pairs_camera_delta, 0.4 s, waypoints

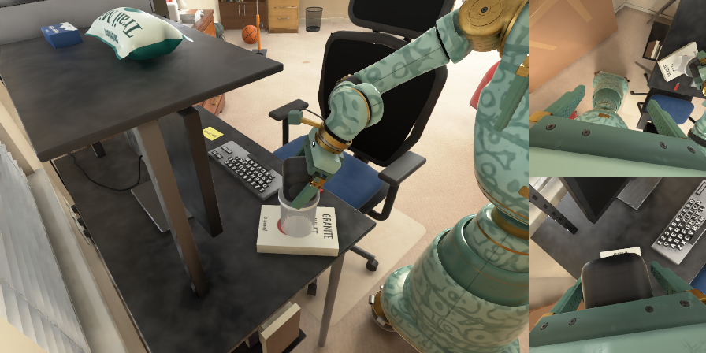R 68 15 677, -47 66 59, 0 -66 75, 110. L 348 -43 362, 4 76 65, -64 -48 60, 110. Camera 629, -4 -76 -65

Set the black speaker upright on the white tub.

R: position x=+22 y=-25 z=-22 rotation rx=+0.1 ry=+0.2 rz=+0.0 | L: position x=+0 y=+0 z=+0
